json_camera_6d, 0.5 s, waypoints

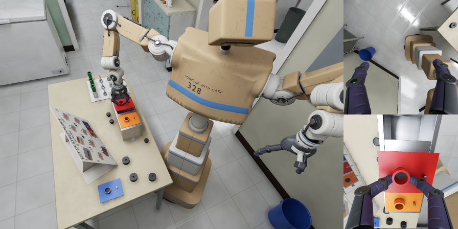R -328 -76 1190, -10 62 78, 91 -26 33, 27, tips 0 -22 146, 0 22 146. L 382 170 655, -10 62 78, -91 -38 19, 126, tips 0 75 146, 0 -74 147. Base. Camera 1093, 10 -62 -78
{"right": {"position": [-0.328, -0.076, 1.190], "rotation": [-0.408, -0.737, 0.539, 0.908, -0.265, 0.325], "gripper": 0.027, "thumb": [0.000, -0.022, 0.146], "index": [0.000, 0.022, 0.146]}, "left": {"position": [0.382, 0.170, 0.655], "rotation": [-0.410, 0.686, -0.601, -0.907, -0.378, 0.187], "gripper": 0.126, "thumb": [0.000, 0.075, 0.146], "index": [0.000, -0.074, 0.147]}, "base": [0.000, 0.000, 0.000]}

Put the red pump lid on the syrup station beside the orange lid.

{"right": {"position": [-0.330, -0.076, 1.196], "rotation": [-0.409, -0.737, 0.538, 0.907, -0.265, 0.326], "gripper": 0.013, "thumb": [0.000, -0.014, 0.143], "index": [0.000, 0.011, 0.142]}, "left": {"position": [0.382, 0.170, 0.654], "rotation": [-0.409, 0.685, -0.602, -0.907, -0.378, 0.187], "gripper": 0.126, "thumb": [0.000, 0.075, 0.146], "index": [0.000, -0.074, 0.147]}, "base": [0.000, 0.000, -0.001]}
